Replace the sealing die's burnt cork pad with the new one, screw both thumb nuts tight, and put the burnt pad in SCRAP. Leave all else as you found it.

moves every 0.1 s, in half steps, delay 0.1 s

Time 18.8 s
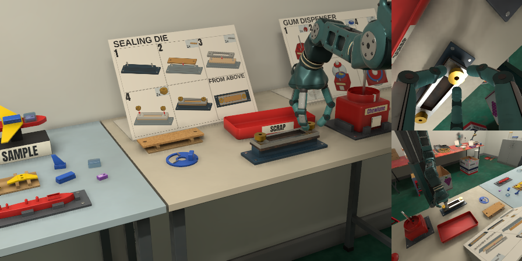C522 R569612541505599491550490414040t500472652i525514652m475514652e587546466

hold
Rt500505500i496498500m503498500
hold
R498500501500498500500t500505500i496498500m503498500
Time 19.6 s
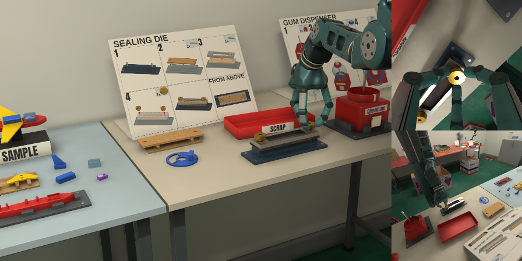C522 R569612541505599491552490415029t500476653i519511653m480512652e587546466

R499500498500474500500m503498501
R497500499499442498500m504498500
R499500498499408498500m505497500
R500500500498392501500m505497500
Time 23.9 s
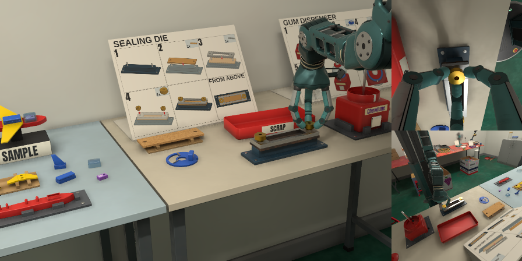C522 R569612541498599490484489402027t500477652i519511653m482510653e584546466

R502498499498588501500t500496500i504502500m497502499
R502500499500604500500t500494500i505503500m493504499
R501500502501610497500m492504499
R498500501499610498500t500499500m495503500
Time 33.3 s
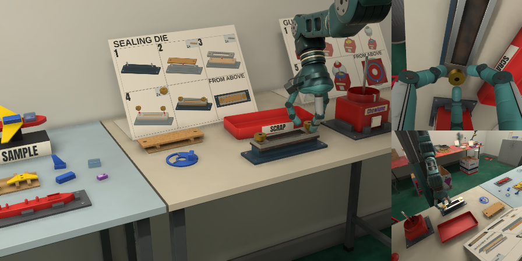C522 R569611541500599511495489599040t500472653i525514653m475514652e580529491

R500502500501608502500
R501500502501610502500
R500500500501610502500
R500500500500610500500
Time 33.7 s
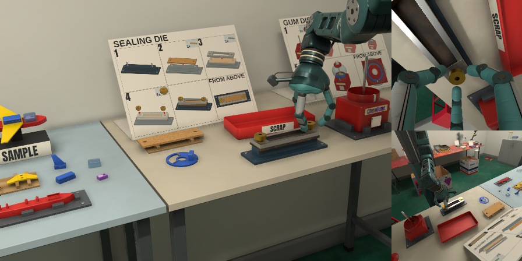C522 R569611541508599508568489572040t500472653i525514653m475514652e585533487

R500500500500610500500
R500500500501610502500
R500500500501610502500
R500500500500608500500
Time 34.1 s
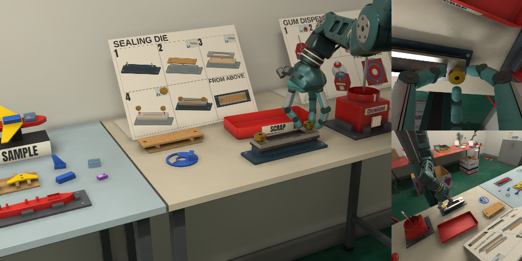C522 R569611541511599500599489500040t500472653i525514653m475514652e588540478

R500500500502608499500
R500502500502608499500
R500500500500592500500
R498500501500570500500
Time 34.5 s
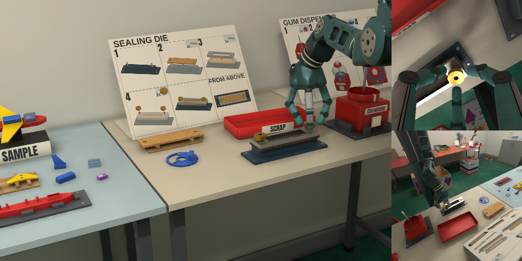C522 R570611541508599492570489429040t500472653i525514653m475514652e588545469

R498500501502540499500
R499500498502514499500
hold
R499500498500500500500
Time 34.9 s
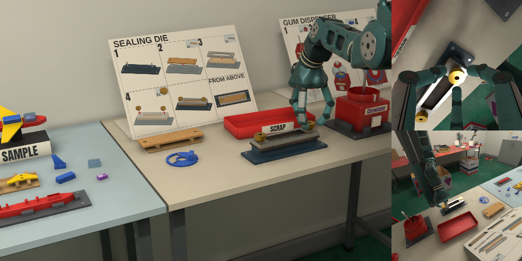C522 R569611541505599491550490414040t500472653i525514653m475514652e587546466

R500500500
Rt500503500i497499500m501499500
Rt500506500i495497500m504497500
hold
R500500500500498500500t500506500i495497500m504497500
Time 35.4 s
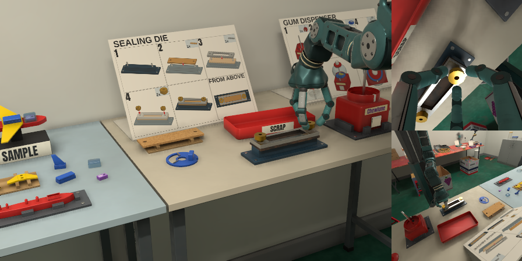C522 R569611541505599491550490414034t500476653i522513653m477513653e587546466

Rt500506500i494497500m504497500
R501500497500498500500t500501499i494497499m504497500
R501500497498496501500t500500499i499499499m504497500
R499502498498488501500t500504498i496497498m502499499
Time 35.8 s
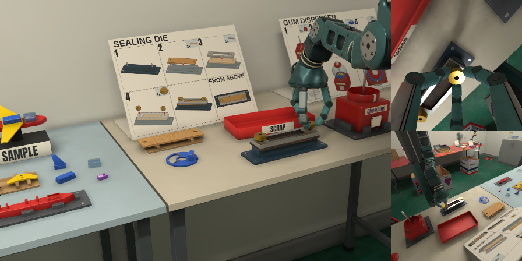C522 R569611541506599491551490415027t500478653i519511654m481511653e587546466

R499500498500478500500t500513496i488493494m509495495
R499500498500448500500t500518493i480488490m516490491
R499500498500414500500t500516493i482489490m514491492
R498500496500394500500t500517492i481488489m516491491
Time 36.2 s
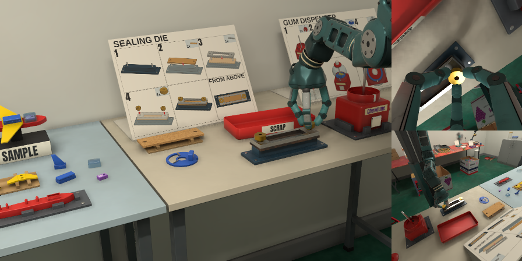C522 R569611541508599493573489433024t500480653i518510653m483510652e587546468

R500500496500390500500t500518492i479487488m518489490
R501500497498388501500t500519491i477486486m520488488
R501500497498390501500i477486486
R501498497500390500500i477486486
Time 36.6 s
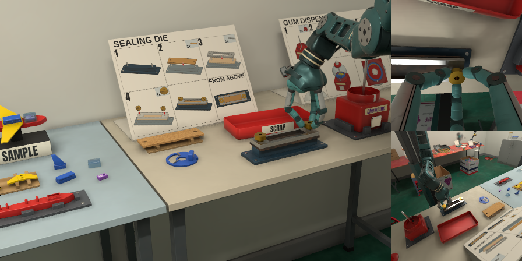C522 R569611541511599501599489507023t500480653i518510653m483510652e588542475

R501498497499390498500i477486486
R499500498499388498500
R499498498497390499500
R501498497498390501500
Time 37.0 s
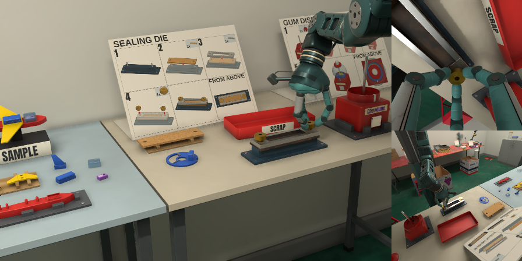C522 R570611541507599509562489577023t500480653i518510653m483510652e586535485

R499498498500390500500
R499498498499390498500
R499498498499388498500
R499498498500388500500
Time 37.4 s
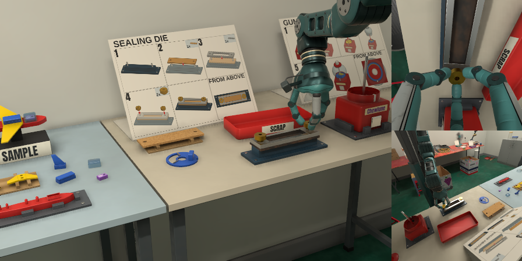C522 R570611541498599510487489599023t500480653i518510653m483510652e582529491

R499498498502388499500i477485486
R499500498502388499500i477485486
R499500498502388499500i477485486
R499498498502388499500i478485486
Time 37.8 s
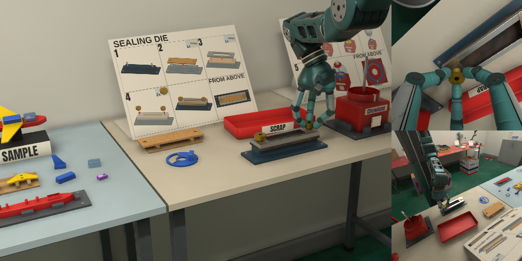C522 R570611541491599506419489558023t500480653i517510653m483510652e578531488

R499500498502388499500i478486486
R497500499502390499500i478486486
R497498499503388501500i478486486
R497500499501388502500i478486486
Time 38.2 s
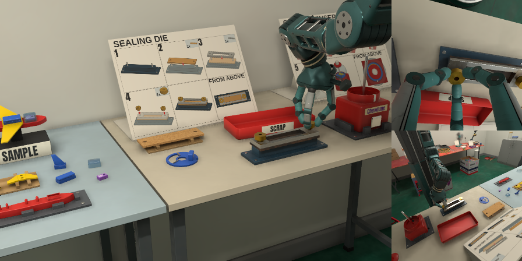C522 R570611541490599497402489480023t500480653i517510653m483510652e578538479

R497500499501388502500i478486487
R497498499504388503500i478486487
R496498497504388503500i478486487m520488488
R496500497504406503500i478485486m520488488
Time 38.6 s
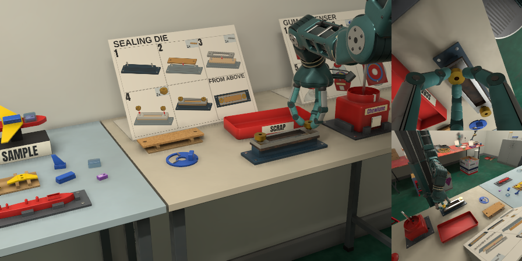C522 R570611541495599490448489415023t500480653i517510653m483510652e582544470

R499500498504430503500i478486486m520488488
R499498498501460502500i478485486m520488488
R499498498501484502500i478485486m520488488
Ri478485486m520488488
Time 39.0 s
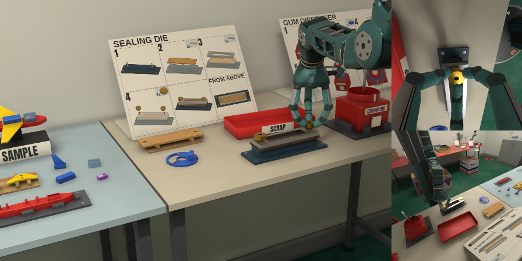C522 R569611541500599489489489401023t500480653i517510653m483510652e584546466

Ri478485486m520488488
Rt500516492i481487489m517489490
R499500498501504502500t500507497i492494496m507495496
R499500498501508502500t500499500i501500500m499500500
R499498498501518502500t500499500
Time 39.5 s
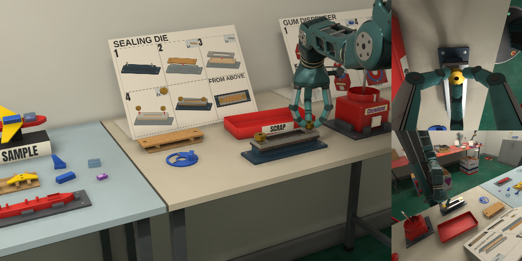C522 R570611541499599489489489401024t500479653i517510653m483510652e584546466

R499500498501530502500t500499500i501501500m499501500
R499500498501558502500t500499500i502501500m498501500
R500500500500588500500t500497500i504502500m496502500
R500500500500606500500t500494499i506504499m494504500
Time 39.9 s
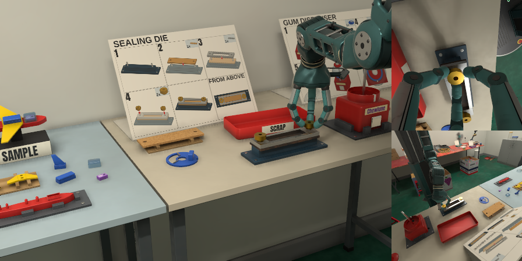C522 R570611541496599490465489407029t500476653i519511653m481511652e583546467

R500498500500610500500m495503500
R498498501500610500500t500497499m497501500
R499498503500610500500t500501500
R501498502499610498500t500501500
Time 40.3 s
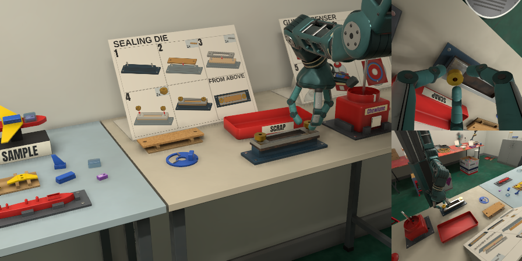C522 R569611540490599495409489459041t500470652i524514652m475514652e580541474

R500500500499610498500
R500500500500610500500
R500498500500610500500
R500498500500610500500
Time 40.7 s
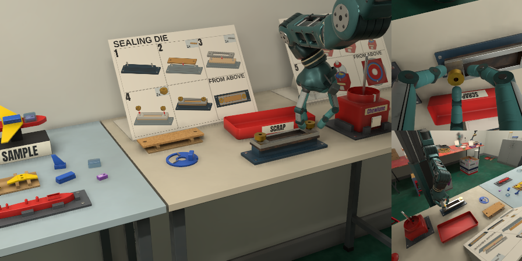C522 R569611541490599505408489538041t500471652i525514652m475514652e578535484

R500498500500608500500
R499500498498608501500
R500500500498610501500
R500500500500610500500
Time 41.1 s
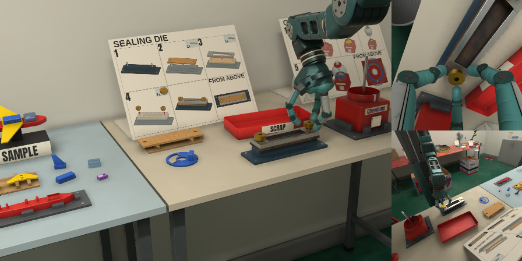C522 R569611541497599510464489593041t500471652i525514652m475514652e579529490

R500498500501610502500
R500500500501610502500
R500500500500610500500
R498500501500610500500
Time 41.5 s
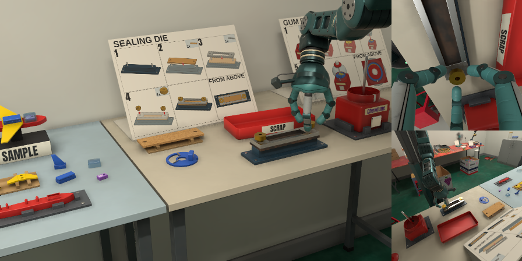C522 R569611541505599510543489589041t500471652i525514652m475514652e584532488

R498500501501610502500
R500500500501610502500
R502500499500608500500
R500500500500608500500
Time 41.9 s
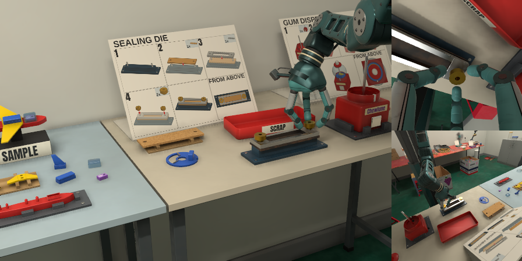C522 R569611541510599503595489530041t500471652i525514652m475514652e587539480

R500502500502610499500
R500502500502610499500
R500500500502608499500
R500500500503590501500
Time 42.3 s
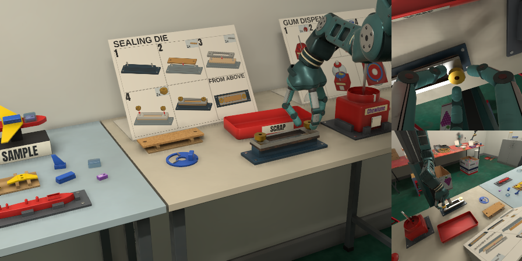C522 R569611541510599494587489451041t500471652i525514652m475514652e588544471

R500500500501570502500
R500500500500540500500
R499500498500516500500
hold
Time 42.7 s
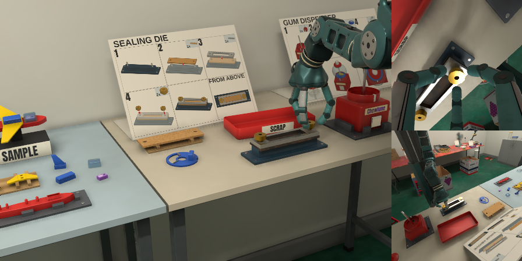C522 R569611541505599491551489415041t500471652i525514652m475514652e587546467

R500500500
Rt500502500i499499500m501499500
Rt500505500i496498500m504498500
R500500500499498498500t500505500
Rt500505500i496498500m504498500
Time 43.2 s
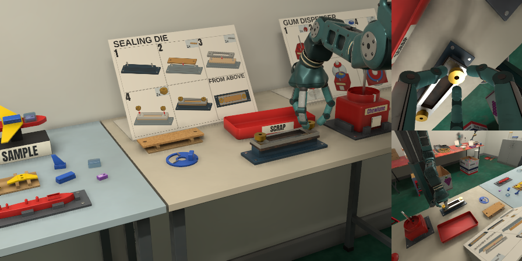C522 R569611541505599491550490414036t500474652i523513652m477513652e587546466

R500500500500498500500t500505500i496498500m504498500
R499500498500498500500t500505500i496498500m504498500
R499500498500496500500t500499500i496498500m504498500
R501500497500488500500t500499499i500500499m504498500
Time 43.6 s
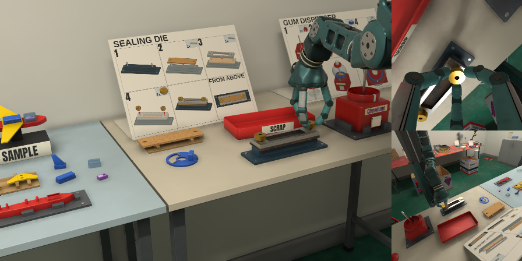C522 R569611541506599491551489415027t500478653i520511653m481511652e587546466

R501500497500478500500t500503499i498499499m501499499
R499502498500448500500t500511496i490494495m508495495
R500500500500414500500t500516494i484491492m514492492
R499500498498394501500t500516493i483490491m515491492
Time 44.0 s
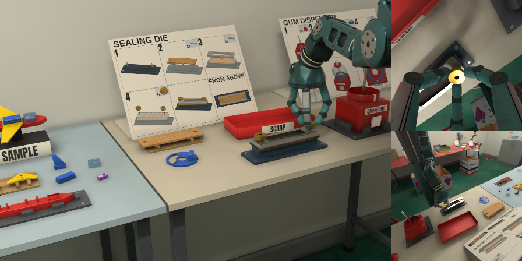C522 R569611541508599493573489433025t500479653i519511652m483510652e587546467

R499500498500390500500t500517492i481489490m516490491
R500500500500390500500t500518492i479487489m518489490
R500498500500390500500t500518491i478487487m519489489
R500498500498388501500
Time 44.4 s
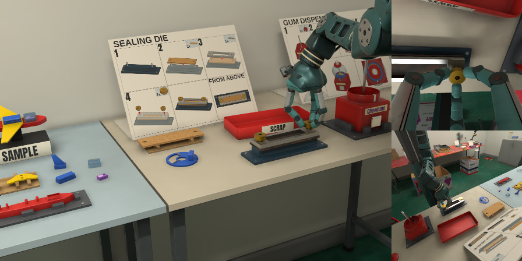C522 R569611541511599501599489507024t500480652i519511652m484509651e588542475

R500500500498388501500
R498498501500390500500
R497498499500390500500
R497498499499390498500
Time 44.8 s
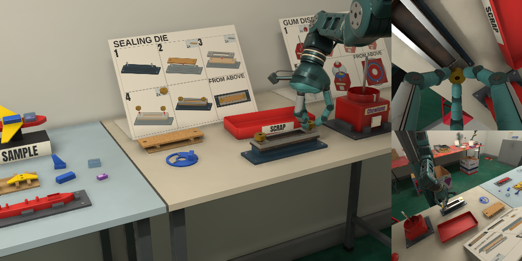C522 R570611541506599509563489577023t500480652i519511652m484509651e586535485

R497498499499388498500
R497498499499388498500
R497498499502388499500t500518492i479487488
R497498499502388499500
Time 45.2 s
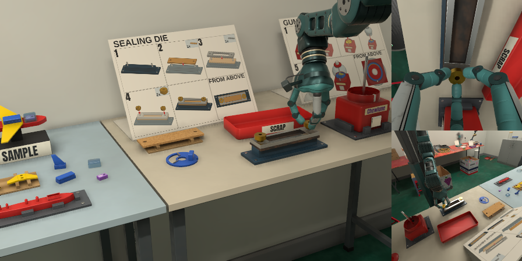C522 R570611541498599510487489599023t500480652i518510652m483510652e582529491

R497498499501388497500
R497500499501388497500
R497500499502388499500
R497500499502388499500
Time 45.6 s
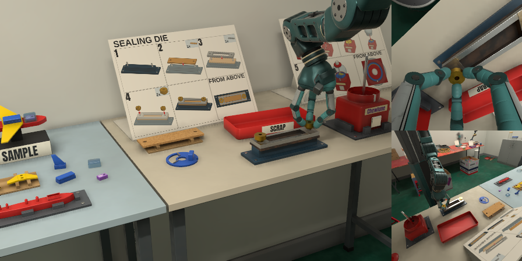C522 R570611541490599506419489558023t500480652i518510652m483510652e578531488

R497500499502388499500i480487489m520488488
R496500497502386499500i480487489
R497500499504388498500i480487488
R497500499503388501500i481487488
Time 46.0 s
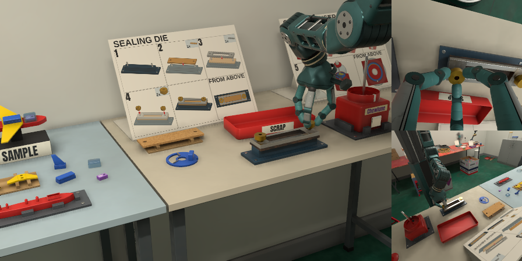C522 R570610541489599497403489480023t500479653i518510652m483510652e578538479

R497498499503388501500i481487488
R497498499503388501500i481487488
R497498499503388501500i481487488
R497498499503406501500i481487488m519488488
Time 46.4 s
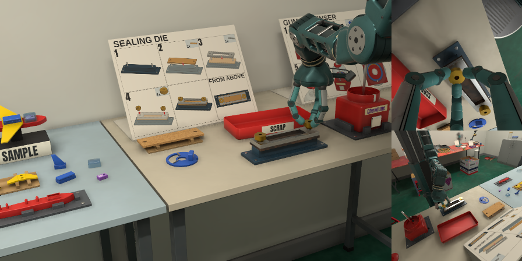C522 R569610541494599489448488415023t500479653i518510652m484509652e582544470

R499498498504430500500i481487488m519488488
R499496498503460501500i481487488m519488488
R499496498501484502500i485489492m518488489
Ri485489492m518488489
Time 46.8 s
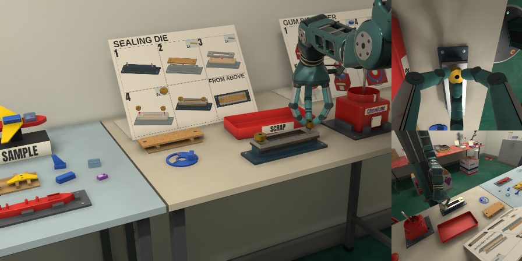C522 R569610541500599488489488401021t500479653i515509650m484509651e584546466

Rt500519491i485489492m518488489
Ri485489491m518488489
Ri485489490m517488489
R500500500500500500500t500517491i482490489
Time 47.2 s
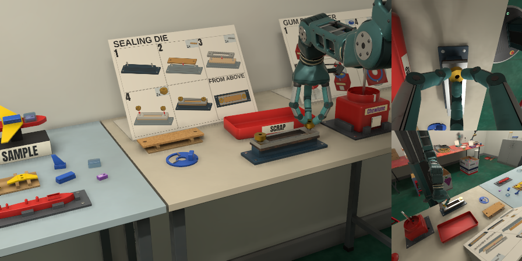C522 R569609541499599488490488401018t500481652i515509651m487508650e584546466

hold
hold
hold
R500500500500500500500
hold
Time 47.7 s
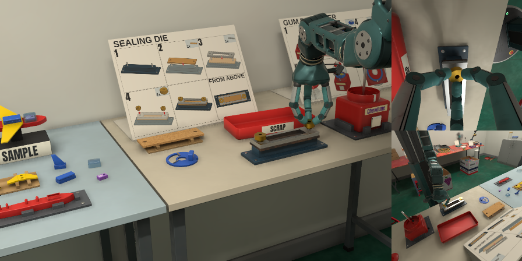C522 R569609541500599488490488401018t500481652i515509651m487508650e584546467

hold
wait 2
Rt500515492i484491490m515491491
R499500498503500501500t500507496i493496495m506497496
R501500497505502502500t500496500i505503500m494503501
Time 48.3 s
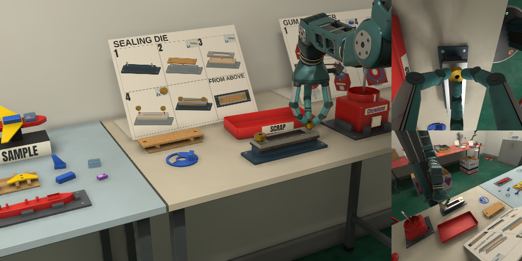C522 R569609541499599487490487401018t500481652i515509651m486508650e584545467

Rt500491500i510506501m489506502
Rt500491500i511506502m488507502
Ri507504502m491505502
Rt500498501m497502501
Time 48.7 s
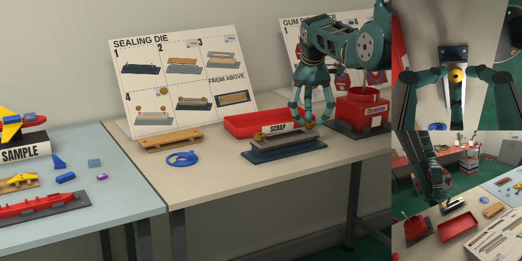C522 R569609541499599490489489401038t500472652i524514652m477513652e585546465

hold
Rt500501500
R498498501
hold
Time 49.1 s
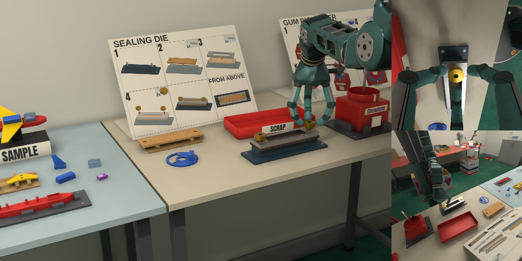C522 R569609541499599490489490401041t500471653i525515653m475514653e585546465

R500498500
hold
hold
R500506500500512500500
R503510501500526500500
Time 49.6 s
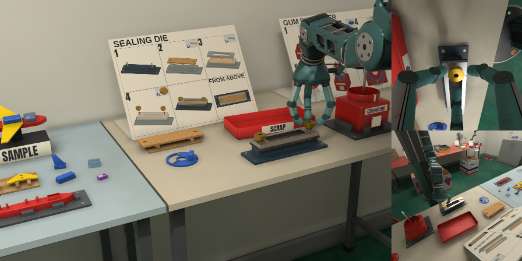C522 R569609541499599490489490401041t500472652i525515653m475514653e585546466

R503510501500534500500
R501510502500536500500
R500508500499550498500
R500502500499566498500
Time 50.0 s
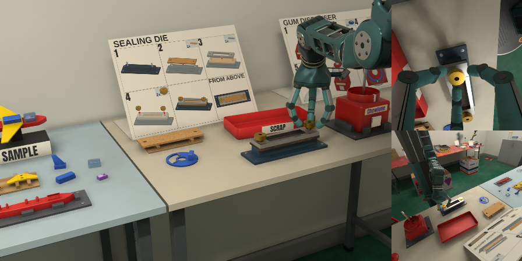C522 R570611541496599490467489406041t500472652i525514653m475514653e584546467

R500498500500576500500
R502500499500578500500
R500500500500576500500
R499500498500574500500
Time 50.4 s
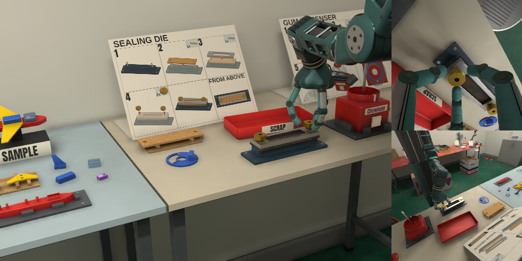C522 R570611541492599493424489435041t500472652i525514653m475514653e581543471

R500500500500568500500
R500500500499558498500
R502498499499534498500
R500498500
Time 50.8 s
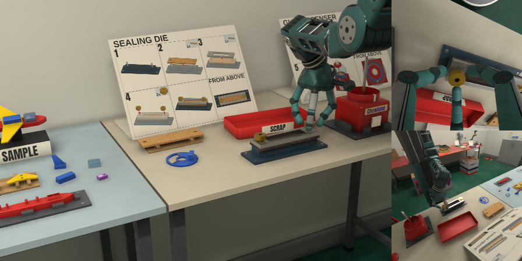C522 R570612541490599498403489479041t500472652i525514653m475514653e579540477

hold
hold
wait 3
R498500501
hold
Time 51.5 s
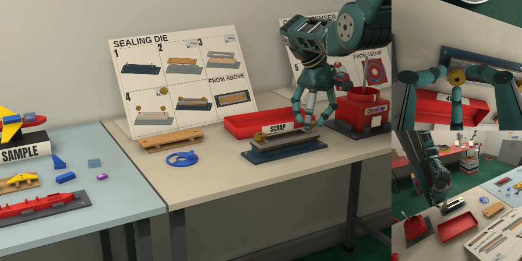C522 R570611541490599498402490484041t500472652i525514653m475514653e578539478

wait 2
Rt500504500i495497500m505497500
hold
Rt500504501i495497500m505497500
R500500500500498500500t500504501i495497500m505497500
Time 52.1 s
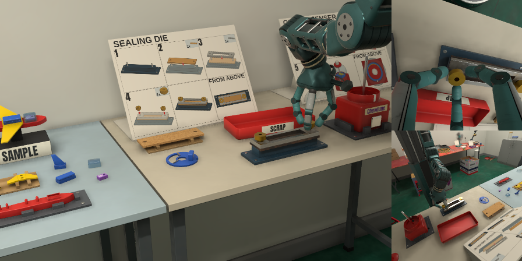C522 R570611541490599498402490484033t500475652i521512653m479512653e578539478

R500500500500496500500t500505500i495497500m505497500
R502500499500494500500t500506500i495497500m505497500
R502500499500488500500t500504498i495497498m505497498
R500500500500476500500t500510495i487492493m513493493
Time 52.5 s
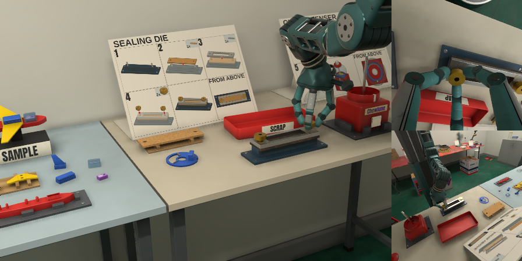C522 R570611541490599498402490480026t500478654i519511654m482510654e578539477

R500500500500450500500t500516491i480488487m520488487
R500500500500426500500t500513494i484491491m516491491
R501498502500414500500t500513494i483490490m516491490
R499498503500412500500t500515493i481489489m518490489
